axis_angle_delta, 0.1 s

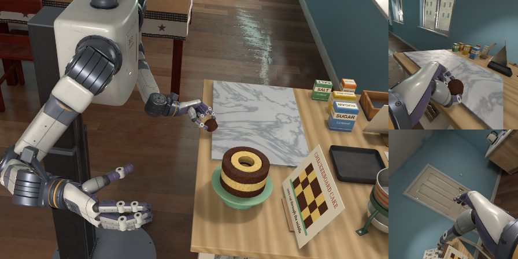R 255 -560 1276, 89 42 17, 43 -90 2, 96, tips 15 -12 123, 21 106 124, 4 106 125, -13 107 122, -28 104 102. L 383 212 907, 79 -25 -55, -44 -86 -25, 27, tips 15 -16 124, 15 -74 126, 6 -43 67, -10 -40 59, -21 -40 53. Base. Camera 383 -1148 1874, -3 80 -60, 99 10 8

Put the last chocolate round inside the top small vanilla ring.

right position: 0.0 0.0 0.0
left position: 1.2 -2.8 4.1; rotation: 0.21 0.64 -0.74 5.4; gripper: 1.3; thumb: 0.1 -1.2 -0.2; index: 0.1 1.2 -0.2; middle: 0.0 0.0 -0.3; ring: 0.0 -0.1 -0.1; little: 0.0 -0.1 -0.2
base: 0.0 0.0 0.0
